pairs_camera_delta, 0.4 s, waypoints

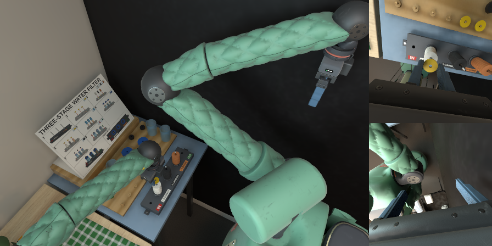R 386 -97 769, 2 64 77, 51 -66 54, 110. L -125 240 1144, 2 64 77, 46 -69 56, 31. Base. Camera 2059, -2 -64 -77

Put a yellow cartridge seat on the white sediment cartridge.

R: position x=+0 y=+0 z=+0 | L: position x=+0 y=+4 z=+5 rotation rx=+0.0 ry=+0.0 rz=+0.0 grip=-3 | base forward=+0 left=+0 turn_left=+0.0
